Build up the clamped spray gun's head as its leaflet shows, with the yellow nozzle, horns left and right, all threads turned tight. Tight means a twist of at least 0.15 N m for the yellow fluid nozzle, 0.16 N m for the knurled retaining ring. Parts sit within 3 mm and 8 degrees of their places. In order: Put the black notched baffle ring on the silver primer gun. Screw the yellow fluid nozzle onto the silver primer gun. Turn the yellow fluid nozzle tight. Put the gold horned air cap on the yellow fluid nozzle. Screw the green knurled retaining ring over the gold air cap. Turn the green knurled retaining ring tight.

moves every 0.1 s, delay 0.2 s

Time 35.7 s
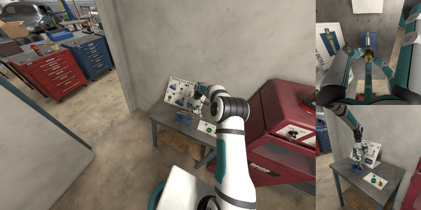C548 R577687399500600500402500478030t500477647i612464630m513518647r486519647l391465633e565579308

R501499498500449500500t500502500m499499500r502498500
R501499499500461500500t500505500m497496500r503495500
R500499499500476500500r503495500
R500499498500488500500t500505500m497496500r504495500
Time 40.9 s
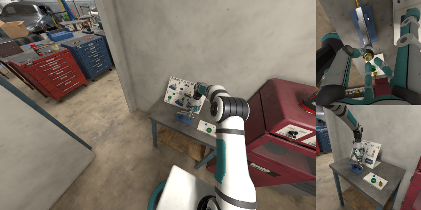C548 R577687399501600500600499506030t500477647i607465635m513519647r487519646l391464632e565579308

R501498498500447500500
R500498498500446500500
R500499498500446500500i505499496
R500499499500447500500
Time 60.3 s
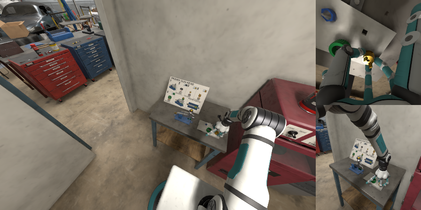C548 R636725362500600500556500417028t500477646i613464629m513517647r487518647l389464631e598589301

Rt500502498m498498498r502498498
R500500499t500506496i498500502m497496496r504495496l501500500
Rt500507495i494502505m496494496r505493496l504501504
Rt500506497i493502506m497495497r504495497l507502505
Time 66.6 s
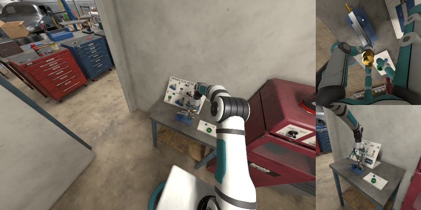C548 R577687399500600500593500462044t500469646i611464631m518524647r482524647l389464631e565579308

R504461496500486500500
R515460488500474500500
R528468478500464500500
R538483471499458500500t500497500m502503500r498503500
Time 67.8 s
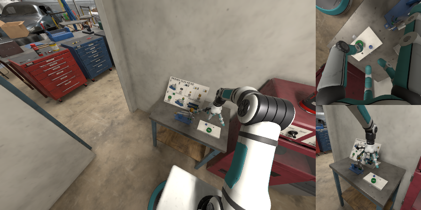C548 R611688376500600500540500592053t500465646i611464631m520528647r480528647l389464631e580568297

R519546485500457500500
R514541489500464499500
R508531493500475499500
R503521496500485500500
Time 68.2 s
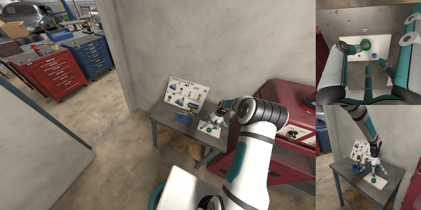C548 R619708370500600500479500598053t500465646i611464631m520528647r480528647l389464631e587577301

R501509498501493500500
hold
hold
hold
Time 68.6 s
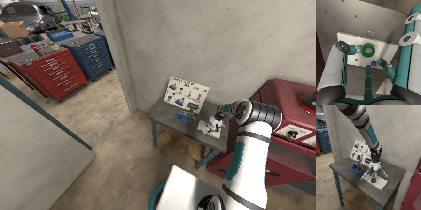C548 R619714369500600500465500594053t500465646i611464631m520528647r480528647l389464631e588581302

R501505499
R501511499
R500516499
R500518499
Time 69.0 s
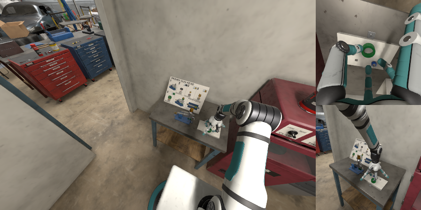C548 R620716369500600500465500594053t500465646i611464631m520528647r480528647l389464631e589581303

R500516498
R500511498t500501500i501500499m499498500r501498500
R500506499t500504500m497496500r503496500
R500503499m497496500
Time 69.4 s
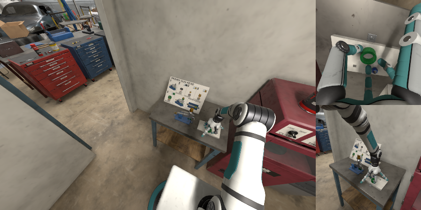C548 R620723369500600500465500594053t500465646i611464631m520528647r480528647l389464631e590586305

R501501499t500504500i502499498m497496500r503496500
Rt500504500m497495500r503496500
Rt500504500m497496500r503496500
R500499498t500499500m499499500r503496500
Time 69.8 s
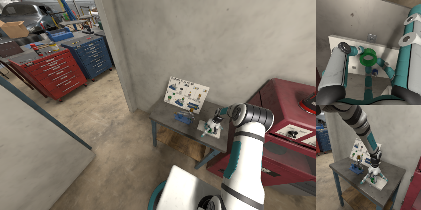C548 R620725369500600500465500594042t500470646i611464631m517523647r483523647l389464631e590588305

Rt500502499m498497498r501498499
Rt500507497i499500500m495493496r504495497l500501500
Rt500511496i496502504m494492496r505494496l504501503
Ri493503506l506502505
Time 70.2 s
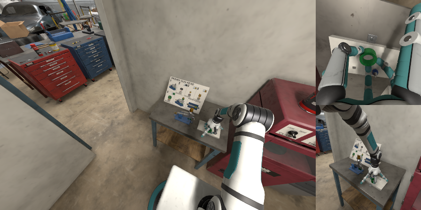C548 R620725369500600500465500594040t500470647i612464630m516522647r484521647l389464631e590588305

R500498499t500512495i493502505m493491496r506493496l506502505
R500493499t500511495i494502505m494492496r505494496l504501503
R500486499500499500500t500509496i494502504m495493496r504494497
R499473500500493500500i494502504l502501501
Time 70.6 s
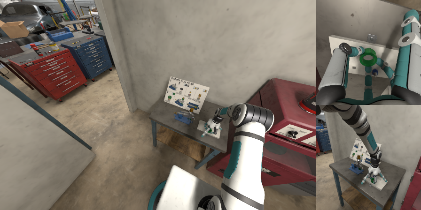C548 R619724369500600500465500594038t500472646i603467638m516522647r485521646l398467639e590587305

R496461502500484500500t500509496m495492496
R491453506500469500500t500511496i496501503m494491496r505493497
R485451510500456500500t500512495i496501502m494490496r506492496
R479453514499451500500t500513494i497501501m493489495
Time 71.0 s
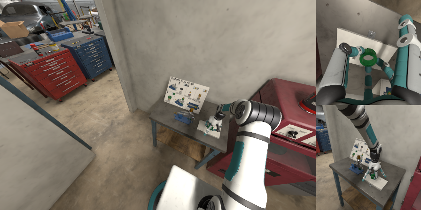C548 R618712370500600500450500586038t500472646i597468641m516522646r484521646l404469642e588580302

R474456517499450500500i501500499r507492495
R472458519500449500500i498501501
R471459521500449500500i496501502
R469462522500449500500i496501502
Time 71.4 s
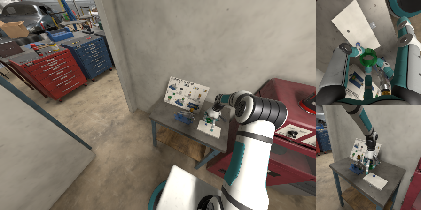C548 R609692377500600500405500530038t500472646i595469642m516522647r485521646l405469643e581571299

R467465523500449501500
R463472525500449501500i498501501r506492496
R461479526500450500500
R463490525500455500500
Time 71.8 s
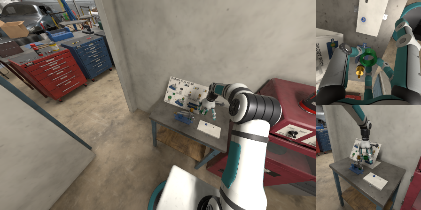C548 R595677387500600500410500456038t500472646i592470644m516521647r485521646l405469643e573567298

R468499522500461500500
R477505516500470501500
R486507509501480501500
R494505503501490500500
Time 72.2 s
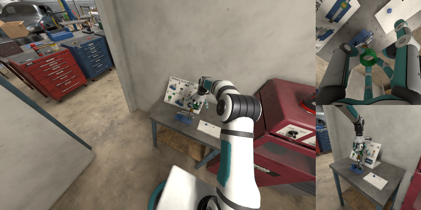C548 R579674398501600500455500411038t500472646i590471645m516521647r485521646l405469643e566572303

hold
Rt500509496i499500500m495492496r503494497l496498497
R501499498
hold
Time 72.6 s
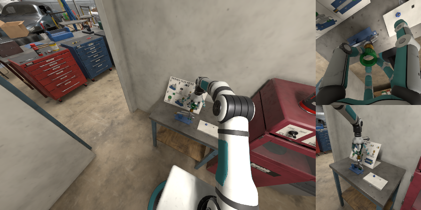C548 R577676400501600500467500405038t500472646i590471645m516521647r485521646l405469643e565574305

R500500498500500501500t500510496m495491496r505494497
Rt500512495m494490495r506493497
R500502498t500513494m494489494r506492496
R501504498
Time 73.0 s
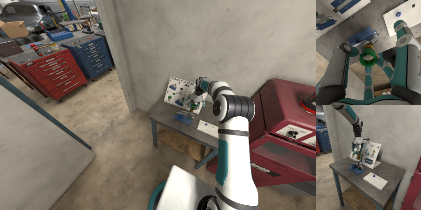C548 R576676400500600500467500406038t500472646i589471645m516521647r485521646l405469643e565574305

R501505498t500512495m494490495r505493496
R500504498r505492496
R500504498t500513494m493489495r506492496
R500504498
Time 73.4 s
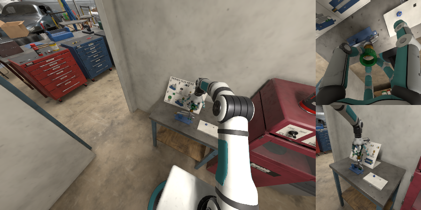C548 R577678399500600500467500406038t500472646i589471645m516521646r485521646l405469643e565575306

R501505498
R501505499
R500504499
R500503499
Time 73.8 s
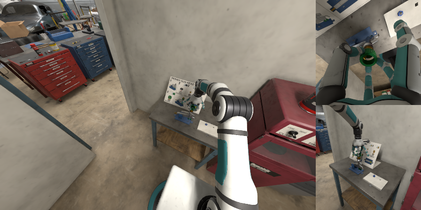C548 R577681399500600500467500406038t500472646i589471645m516521647r485521646l405469643e565576306

R500504498
R501505498
R501505498
R501504498
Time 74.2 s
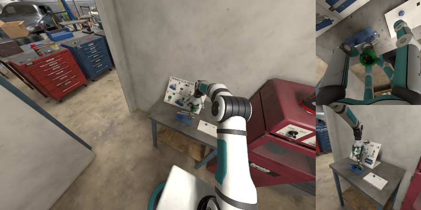C548 R576683399500600500467500406038t500472646i589471645m516521647r485521646l405469643e565577307

R500504498
R500503499
hold
hold
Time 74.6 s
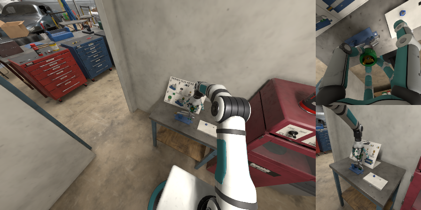C548 R576686399500600500467500406038t500472646i589471645m516521647r485521646l405469643e565578308

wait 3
R500499498
R500501498
R500503498
R501504498
R501504498
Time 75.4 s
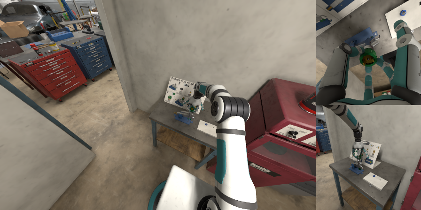C548 R576686399500600500467500406038t500472646i589471645m516521647r485521646l405469643e565579308

R501504499
R500504499
R500504498
R500503498
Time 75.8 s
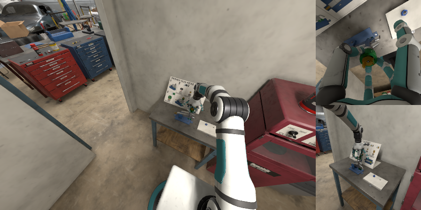C548 R577688399500600500467500406038t500472646i589471645m516521647r485521646l405469643e565580308

hold
hold
R501501498500508500500
R501501498500518500500
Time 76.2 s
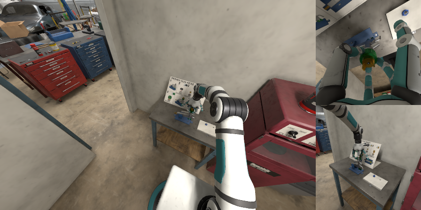C548 R576690400500600500467500406038t500472646i589471645m516521647r485521646l405469643e565580309

R500501498500533500500
R500501498500546500500
R501501498500552500500
R501500498500554500500
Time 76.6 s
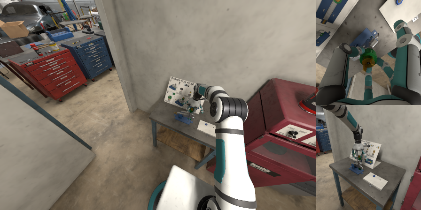C548 R576690400500600500436500423038t500472646i589471645m516521647r485521646l405469643e565580309

R501500497500554500500
R501501497500554500500
R500501497500554501500
R500500497500554501500
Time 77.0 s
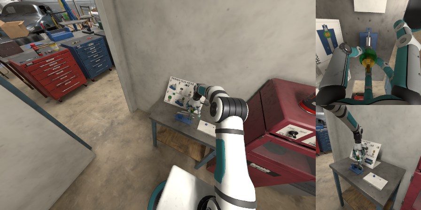C548 R577690400500600500400500491038t500472646i589471645m516521647r485521646l405469643e565580309

R500500497499554500500
R500500497499554500500
R500500497500554500500
R500500496500554500500
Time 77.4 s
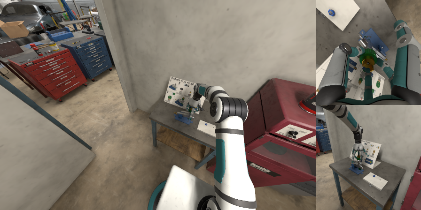C548 R576690400500600500424500566038t500472646i589471645m515521647r484521646l405469643e565580309

R500500496500554500500
R500500497500554501500
R499500497500554501500
R499500497499554500500
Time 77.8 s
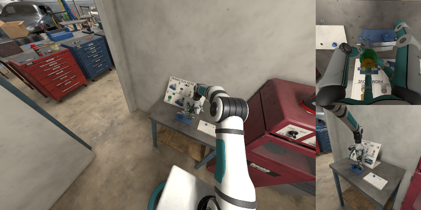C548 R577690399500600501495499600038t500472646i589471645m515522647r484522646l405469643e565580308

R499500497499553500500
R499500497500553501500
R499500497500554501500
R499500498500554500500
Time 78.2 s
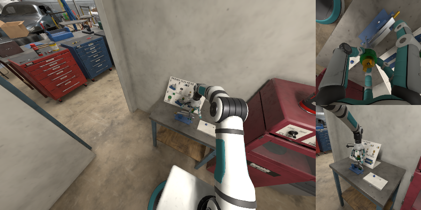C548 R577690399500600500574500567038t500473646i589471645m516522647r485522646l405469643e565580309

R499500498500554500500
R499500498500554501500
R499500498500554501500
R499500498500554500500
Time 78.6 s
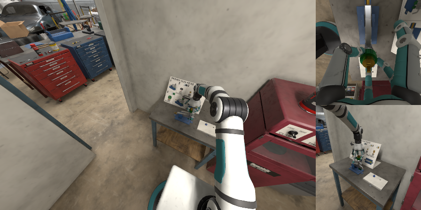C548 R577690399500600500600500493038t500473646i589471645m516522647r485522646l405469643e565580309

R499500498500553500500
R499500498500553501500
R500500499500554501500r504490496
R500500499500552500500t500509496m494491496r503493497l496499498
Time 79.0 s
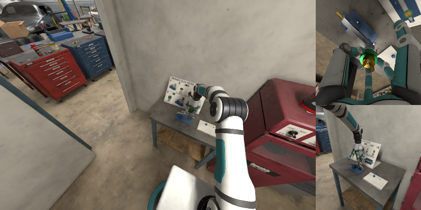C548 R577690399500600500572500431038t500473646i589471645m517522647r486522646l405469643e565580309

R500500498500540500500t500503499m498497499r501498499l499500499
R500500498500524500500t500499500m501500500r500501500l501500500
R500500498500505501500m501501500l501500501
R500500498500487501500r500501500
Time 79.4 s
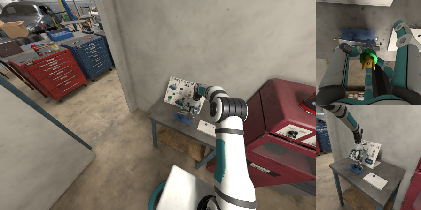C548 R577690399500600500515500401039t500471646i589471645m517522647r485522646l404469642e565580309

R501499498500468500500t500499500m500501500r499501500
R500498499501454500500t500497500i504499498m502503500r497504500l498500499
R500498499501448500500t500494500i511497494m504506500r496505500l493498495
R501499498500447500500i513496492m503505499l491497494
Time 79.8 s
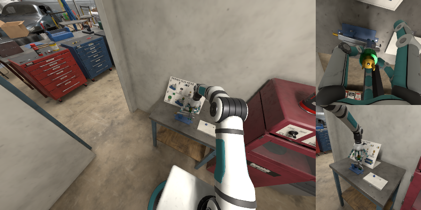C548 R577690399500600500543500410042t500470646i589471645m518523647r484523647l404468643e565581309

R501499498500447500500t500498500i513496492m502503499l489496491
R500499499500447500500i511496492m500501499r498501500
R500498499500447500500i509497493l494498495
R500499499500446500500i508497494l494498495
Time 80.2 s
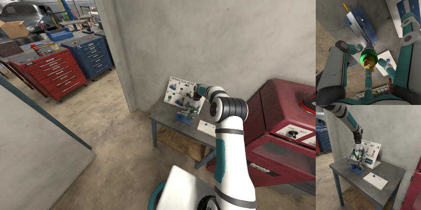C548 R577690399500600500594500467053t500465646i603467637m521528646r481528647l395466636e565580309

R501499498500447500500
R501499498500447500500i504499497
R501498498500447500500l499500499
R500498499500447500500
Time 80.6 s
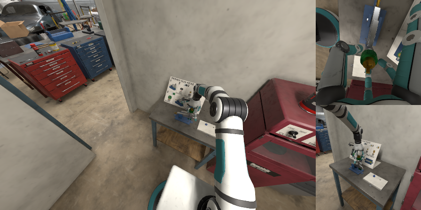C548 R577690399500600500584500554053t500465646i612463630m520528646r480528647l388463630e565580309

R500499499500447500500l499500499
R500499499500447501500l498500498
R501499498500447500500
R501499498500447500500l497499497
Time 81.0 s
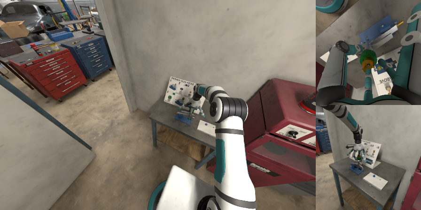C548 R576690399500600500530500595053t500465646i613464629m520528646r480528647l389464631e565580309

R500499498500447500500
R500499499500447500500
R500499499500447500500
R500499498500447500500
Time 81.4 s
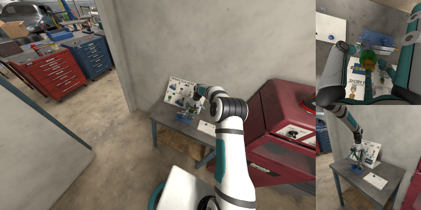C548 R577690399500600500444500583053t500465646i613464629m520528646r480528647l388464630e565580309

R501498498500447500500
R501498498500447500500
R501499499501447500500
R500499499501447500500
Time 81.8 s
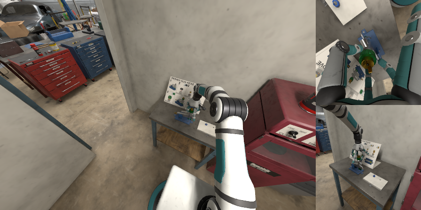C548 R577690399500600500404500528053t500465646i613464629m520528646r480528647l388464630e565580309

R500498498500447500500
R500499498500447500500
R500499499500447500500
R501499499500449500500t500501500m500499500r501499500l499500499
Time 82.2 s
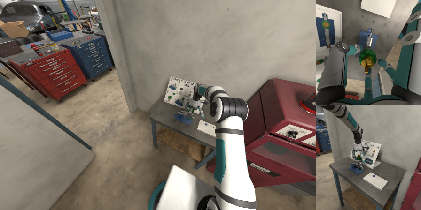C548 R576690399500600500413500451053t500465646i613464629m520528646r480528647l388464630e565580309

R501498499500461500500t500504500m498497500r503496500
R502499499500476500500
R501499499501488500500t500504500m498497500r503496500
R501499498t500504500m498497500r503496500
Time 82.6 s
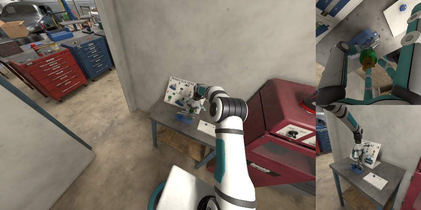C548 R577690400500600500463500407048t500468646i613464629m519526646r481525647l389464631e565581309

Rt500504500m498497500r503496500
Rt500504500m498497500r503496500
R500499499500502500500t500499500m497497500r500500499
R501499499500508500500m497497500r500500499
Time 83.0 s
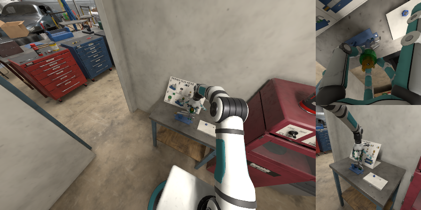C548 R577690399500600500467500406042t500471647i613464629m517524646r483523647l389464631e565580309

R501499498500517500500t500503499m499499500r502496499
R500499499500532500500t500509497i498500502m497496498r505492497l500500499
R500499499500546500500t500514495i494502505m494493496r508488495l503501503
R500499499500552500500t500514494i493502506m493491495r508487494l506502505
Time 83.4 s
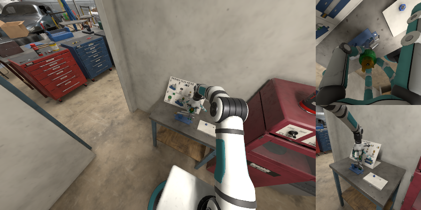C548 R577690400500600500443500418040t500472646i613464629m517522647r484523647l390464632e565581309

R500499499500553500500i494502505l506502505
R500499499500553500500i494502505l506502504
R501499499500554500500i494502505m492492495r506487494l505501504
R501499499500554500500i494502505l504501503
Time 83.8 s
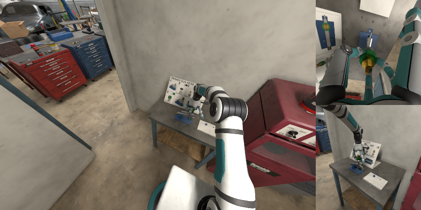C548 R577690400500600500404500473038t500473646i606465635m517521646r486523647l396466637e565581309

R501498499501553500500i494502504l505502503
R501498499501553500500i497501502l503501502
R501499499500553500500
R501499499500553500500i498501501m492493495l502501501
